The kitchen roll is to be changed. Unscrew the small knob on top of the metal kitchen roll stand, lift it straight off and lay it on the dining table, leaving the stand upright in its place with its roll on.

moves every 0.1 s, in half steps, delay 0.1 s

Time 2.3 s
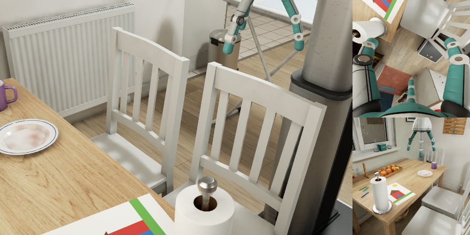C531 R541569442500600499573500568142t500418647i571541647m429541647e563507456

hold
R497500491499498502500t500504500i497498500m503498500
R492500479498498506500t500507500i494497500m506497500
R486500458497496510500t500510500i492495500m508495500
R480498439494494513500t500510500i491495500m509495500
R474498424491492516500t500509500i491495500m509495500
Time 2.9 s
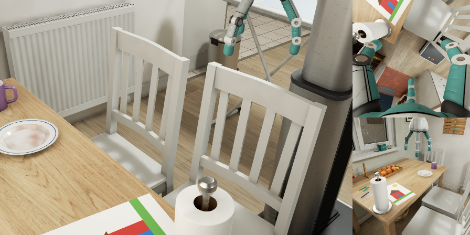C531 R539569434494600497571506570127t500429647i562536647m438536647e563507450

R471496413488492517500t500507500i491495500m509495500
R469492408488492519500t500505500i491495500m509495500
R467490405486492518500t500505500i491495500m509495500
R467488407486492518500t500506500i491495500m509495500
R467488407486492518500t500507500i491495500m509495500
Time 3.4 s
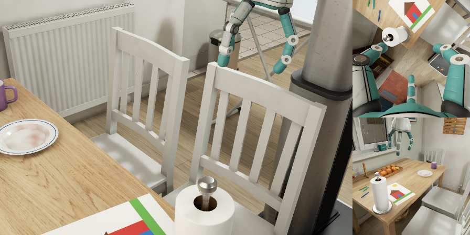C531 R530567410479597485563525573099t500439647i548528647m452528647e563507435

R469486412486492517500t500508500i490494500m510494500
R473486420487494515500t500508500i490494500m510494500
R479488436490496511500t500508500i490494500m510494500
R484490453491498508500t500508500i490494500m510494500
R490494474494498504500t500508500i491495500m509495500
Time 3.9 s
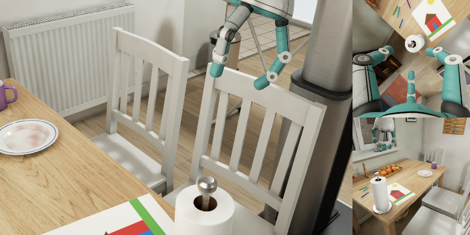C531 R524563391469591474556540573069t500451647i534520647m466520647e562507423

R497496491t500509500i495497500m505497500
R501498498499500502500t500510500i496498500m504498500
Rt500511500
Rt500504499i494496498m506496498
R500502500t500502500i499500500m501500500
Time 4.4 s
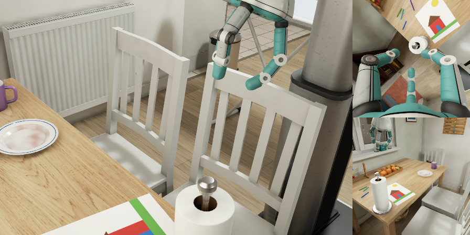C531 R523563389468591473556541572051t500465647i528516647m472516647e562507422

R500508500t500503500
R500520500e499520502
R500532500e499534502
R500546500i501500500m499500500e498540499
R500556500e495546496
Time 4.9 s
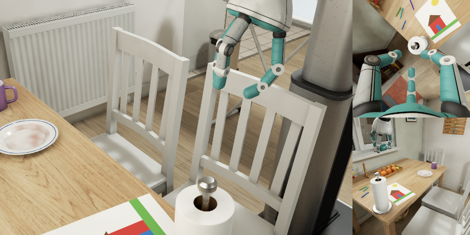C531 R523569389468591473556541572047t500468647i527516647m473516647e562513422

R500560500e495546496
R500558500e496546499
R502554501e500546500
R502556501e500546500
R500556500e498546499
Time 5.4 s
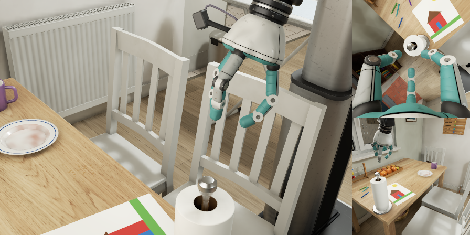C531 R523582389469591474556540573048t500468647i528516647m472516647e561526422

R500554500e498546499
R500556500e497546501
R500556500e498546499
R500554500e498546499
R500552500e501546503
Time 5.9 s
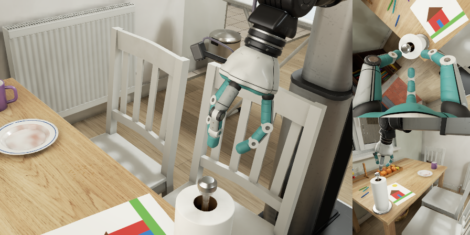C531 R523595389469591474556540573048t500468647i528516647m472516647e561538422

R500542500e504546506
R500528500e504532506
hold
R500500500
hold
